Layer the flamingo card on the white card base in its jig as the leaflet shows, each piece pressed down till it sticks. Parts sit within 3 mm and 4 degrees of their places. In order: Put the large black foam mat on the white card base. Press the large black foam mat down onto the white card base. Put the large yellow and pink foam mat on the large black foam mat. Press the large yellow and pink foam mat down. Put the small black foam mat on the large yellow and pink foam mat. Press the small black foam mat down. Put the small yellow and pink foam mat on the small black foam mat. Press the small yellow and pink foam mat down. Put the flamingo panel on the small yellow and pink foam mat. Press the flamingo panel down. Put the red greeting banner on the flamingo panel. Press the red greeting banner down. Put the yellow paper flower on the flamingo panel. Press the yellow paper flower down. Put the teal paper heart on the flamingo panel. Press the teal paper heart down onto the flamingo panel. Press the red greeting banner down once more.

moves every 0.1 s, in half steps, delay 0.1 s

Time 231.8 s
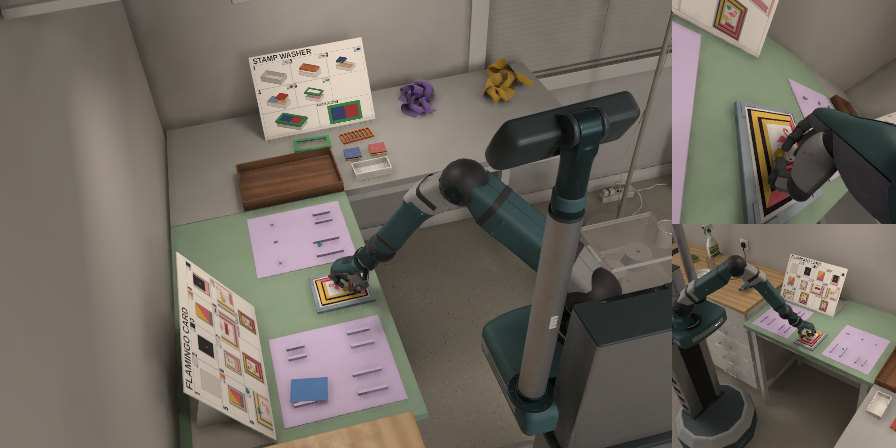C542 R477835560500600503416498554005t518532607i518560608m506544569e547712516

Rt500501499i500498499
Rt500499500i500499500
Rt500498500i500502500
Rt500495501i500505500
Rt499492500i499510500m500500501
Rm500500503
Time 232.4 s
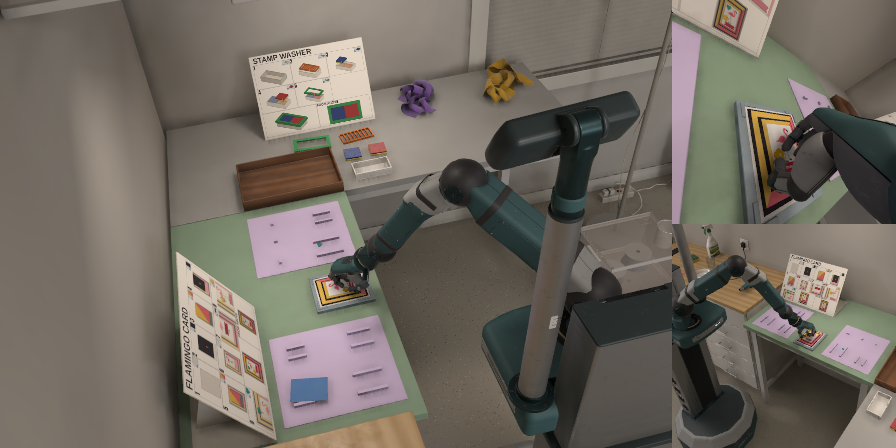C542 R477835560500600503416498554008t518530607i518562608m506544569e547712516

Rm500500504
Rt500499500m500500504
R500498500
R500492500m500500502
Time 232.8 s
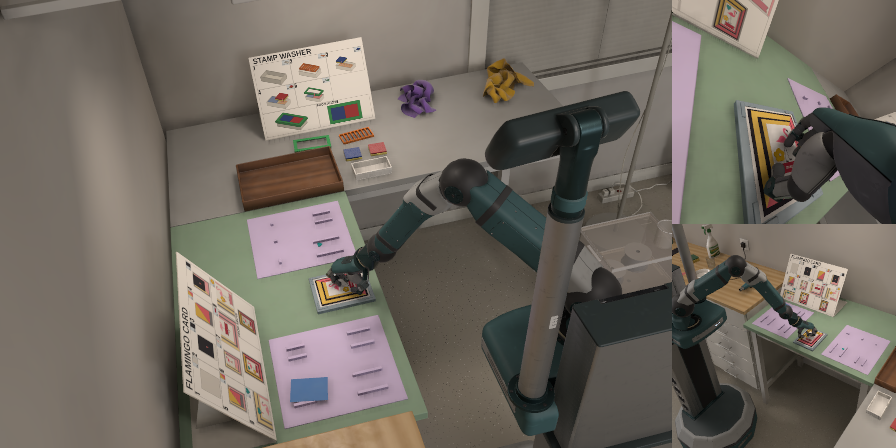C542 R477835560500600503416498554019t517523607i517570608m506544572e547712516

R500492500
hold
hold
R499500498t500505500i500495500
R500500496
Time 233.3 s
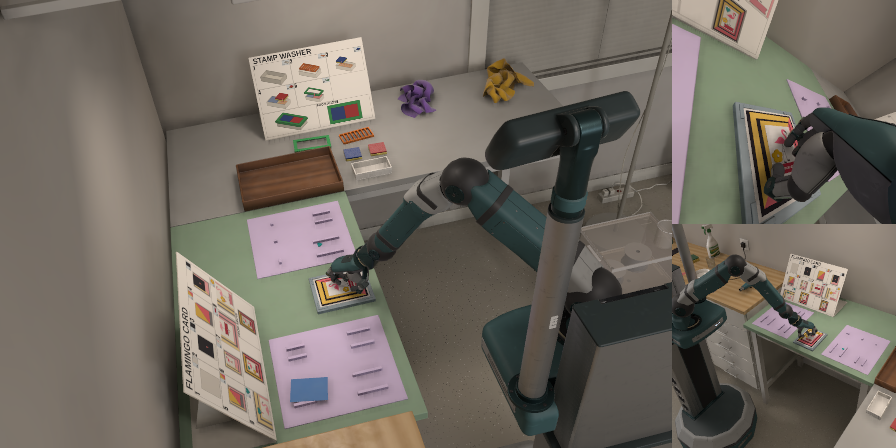C542 R477834560500600503416498554018t517523607i517570608m506544574e547712516

Ri500495500
R499500498500500500500t500503500i501494500
R500500500i501494500
Ri501494500
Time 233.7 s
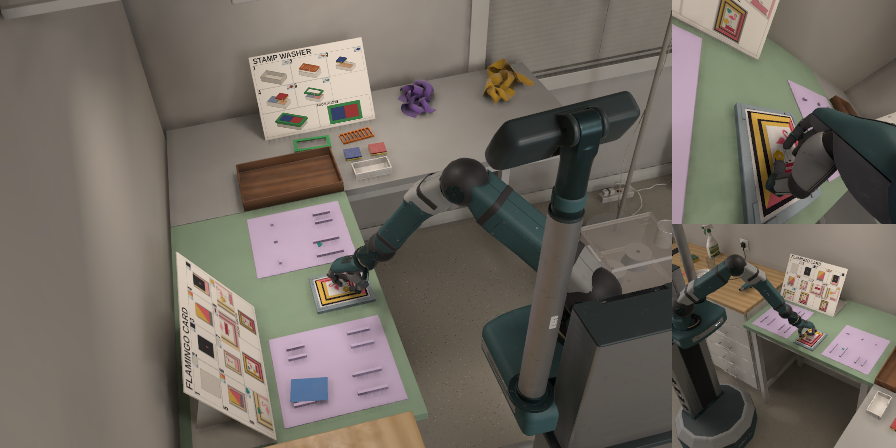C542 R477834560500600503416498554011t517528607i517564608m506544574e547712516

Rt500502500i500494500
R500500500t500503500i500494500
R500504500t500504500i500494500
R500506500t500504499i501494499
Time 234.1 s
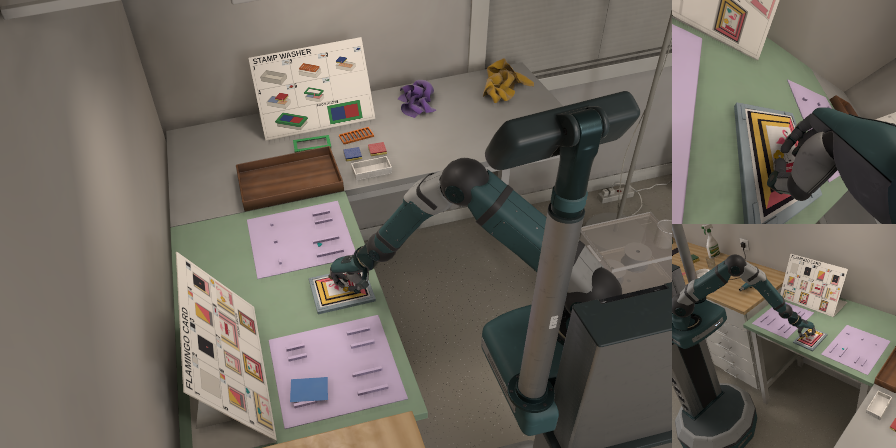C542 R477834560500600503416498554004t517531607i518557609m506544574e547712516

R500506500t501504499
R502506499t500504500
Rt500503500
Rt500504500
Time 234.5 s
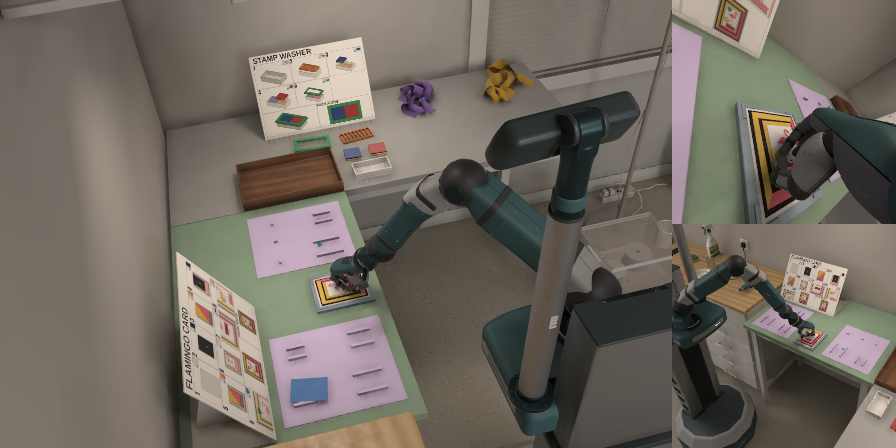C542 R477835560500600503416498554000t518536606i519551607m507544574e546712516

hold
Rt500504500
Rt500504500
Rt500504500
Rt500501499i500498499
Rt501504498i501495498m500500498
Rt501506496i501493496m500500497
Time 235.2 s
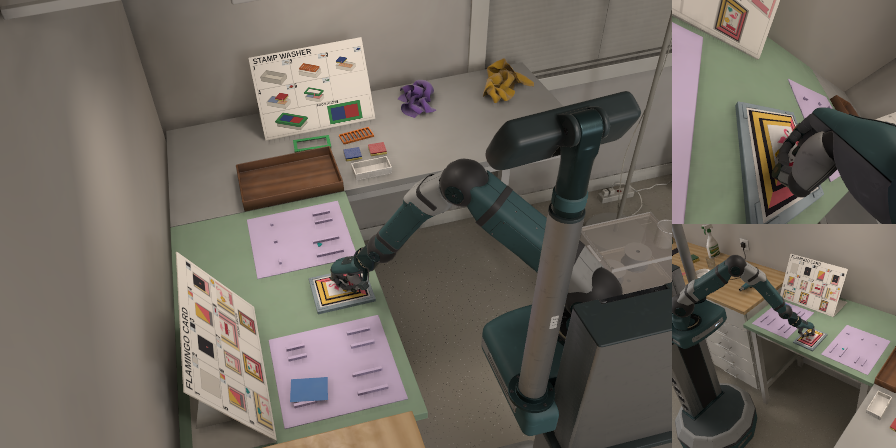C542 R477835559500600503416498554000t517540606i519551607m507544574e546712516

R501506502m500500497
R500508500m500500497
Rm500500497
Rm500500497
Rm500500497
Rm500500497
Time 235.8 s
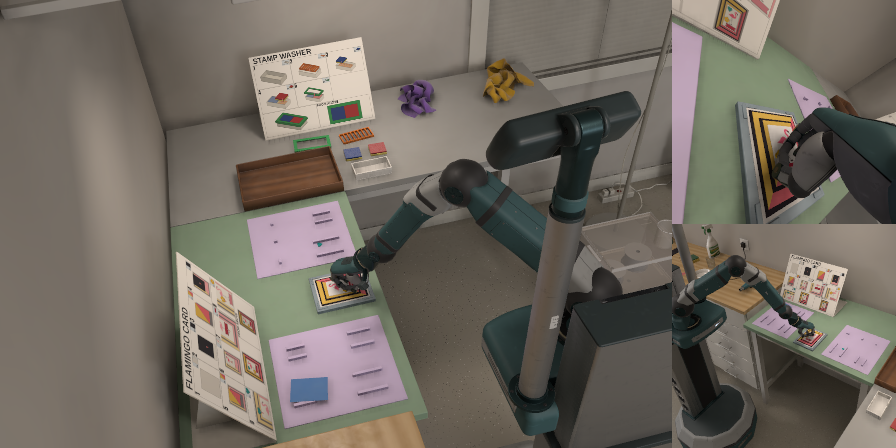C542 R477835560500600503416498554000t517540606i519550607m507544569e546712516

Rm500500497
Rm500500497
Rm500500497
hold
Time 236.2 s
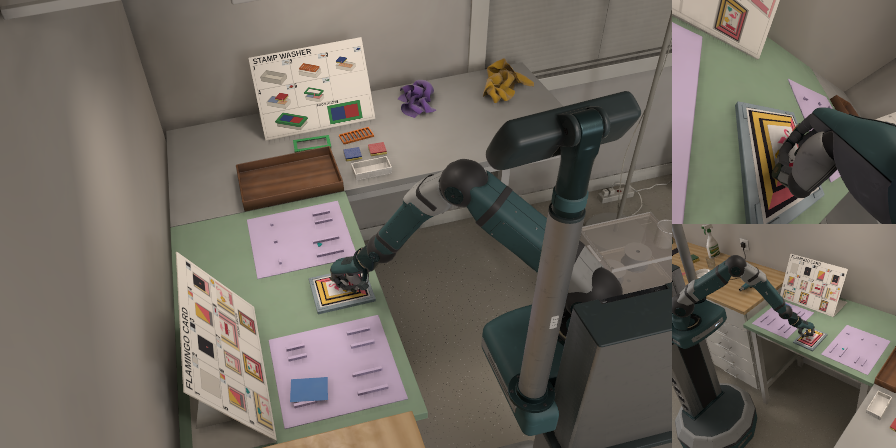C542 R477835560500600503416498554000t517540606i519550607m507544565e546712516

R502504499
R502492495t501502499i500499499m500500502
R503478485502496499500t500494501i499509500m499499507
R505476454504488498500t500488501i498515501m500499506
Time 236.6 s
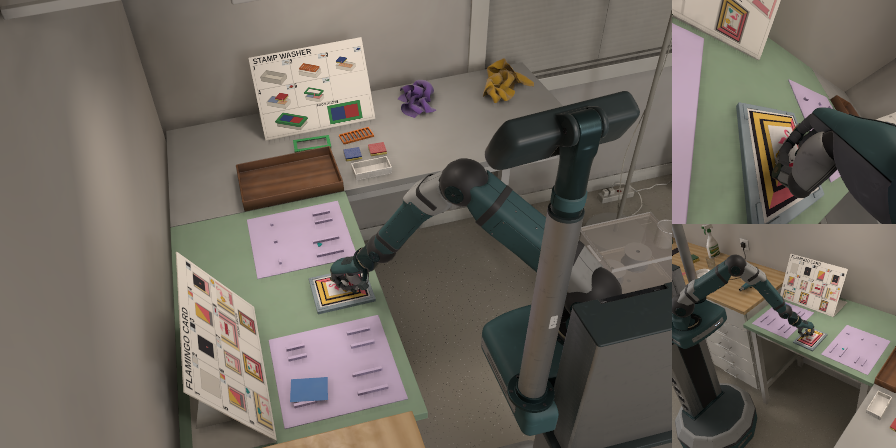C542 R477834559500600503415498553000t518540606i519551607m507544564e547712516

R509484420505482497500t500488501i498514501m500500504
R506494399505476497500i499509501m500500502
R507500391505474497500m500500505
R508504390505472497500
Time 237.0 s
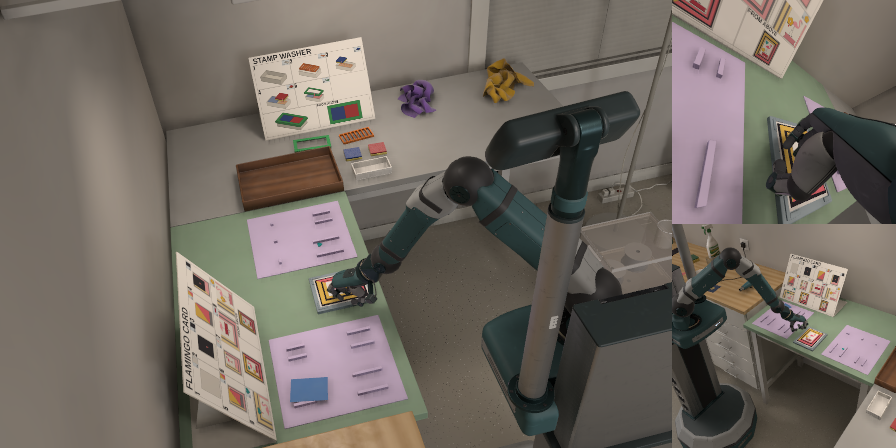C542 R478832542501600507409498540012t518528607i517566608m507543570e547705509

R508504390506472499500
R506502387506472499500
R506502387505470497500
R507504389505470497500
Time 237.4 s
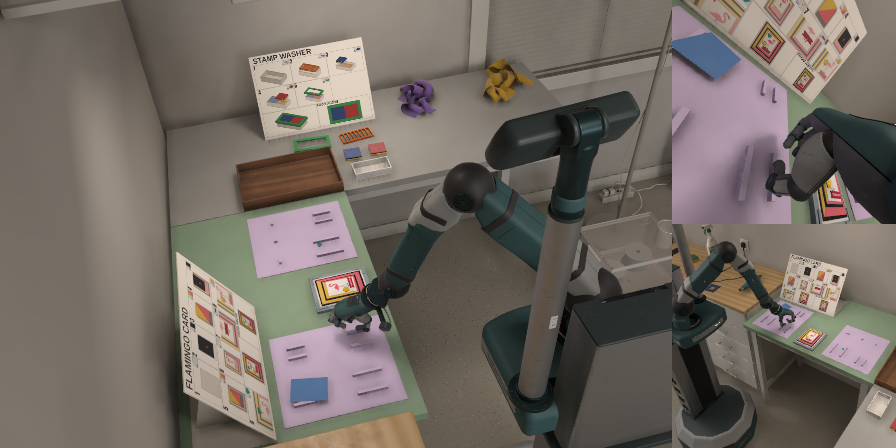C542 R480832519500599512402497520012t518528607i518566608m507543574e546701499

R507504389504470500500
R508504398504472500500
R507502412504476498500
R504500432502482499500
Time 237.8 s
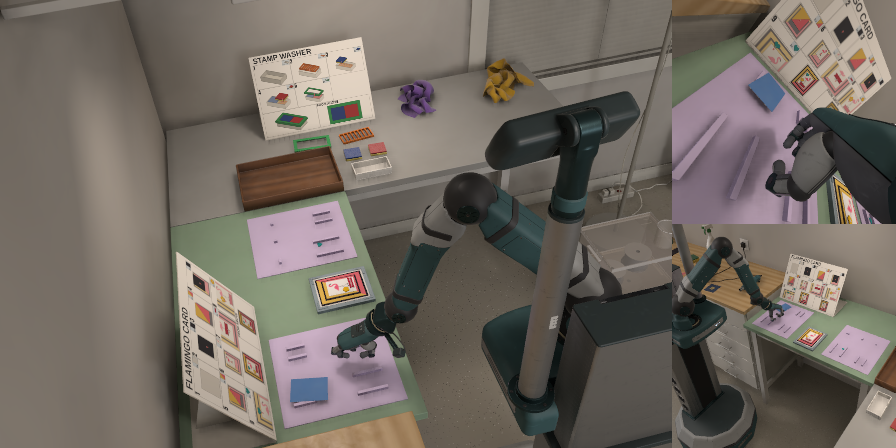C542 R482833498498599516400498499012t518527607i518566608m507543574e545699488

R504500452502488499500
R502500474500492500500
hold
hold
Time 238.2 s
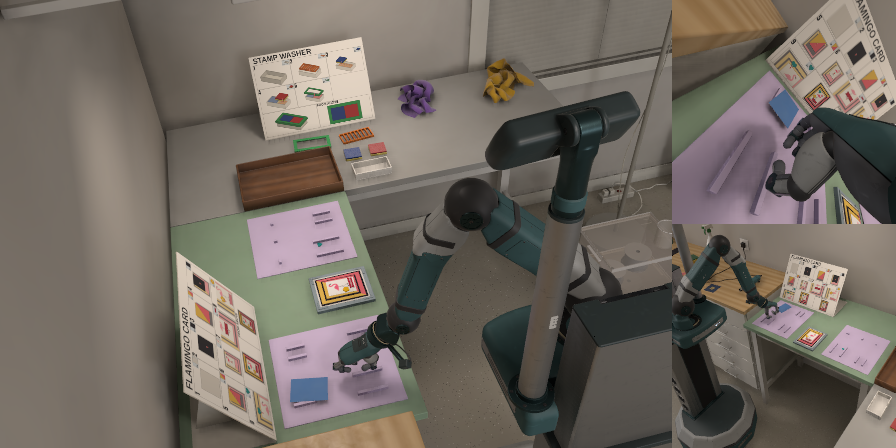C542 R482833490497598517400498491012t518527607i518566608m507543574e544699483

R499500498500500500500
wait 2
B502500500
B507500500
B516500500
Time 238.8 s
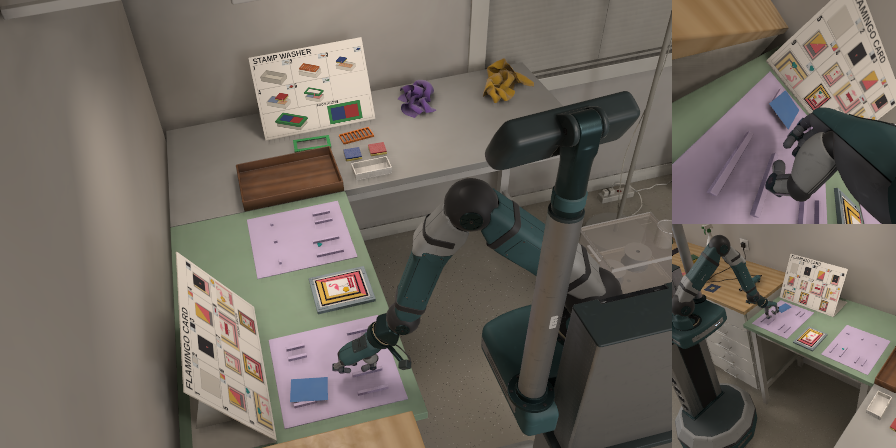C542 R482833490497598517400498491012t518527607i518566608m507543574e544699483

B525500500
B534500501
B541500501
B548500501
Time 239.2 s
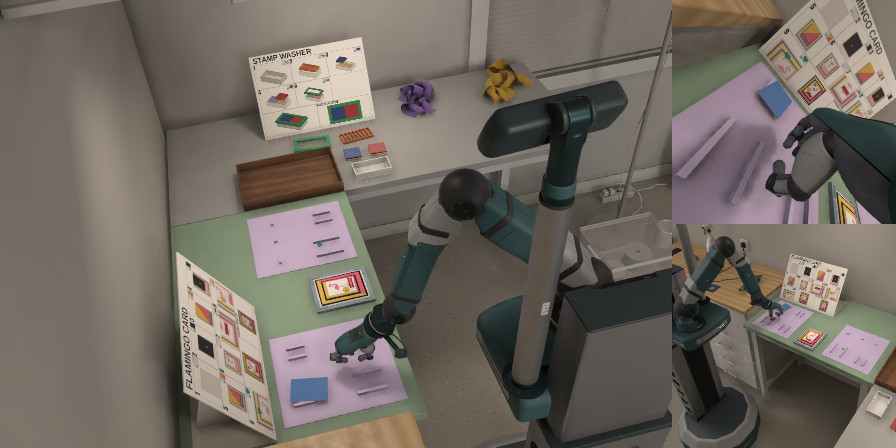C542 R480833500497598517400498491012t518527607i518566608m507543574e542699493

B555500501
B561500501
B565500501
B568500501
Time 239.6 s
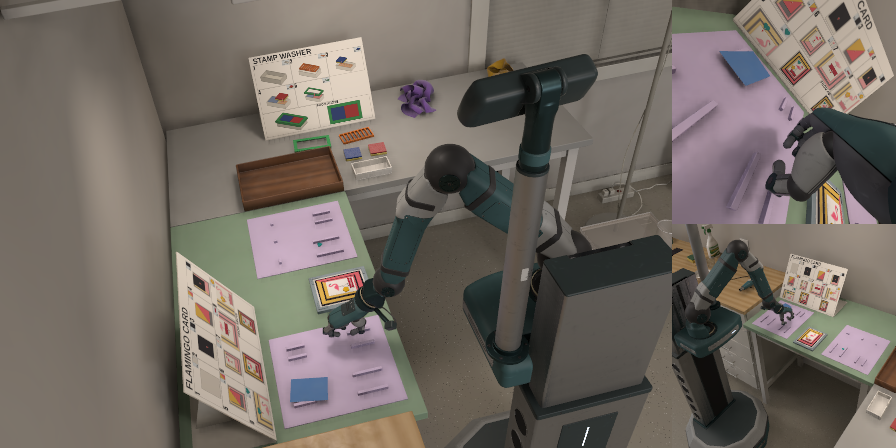C542 R475833521497598517400498491012t518527607i518566608m507543574e537699515

B570500501
B572500501
B572500501
B571500501
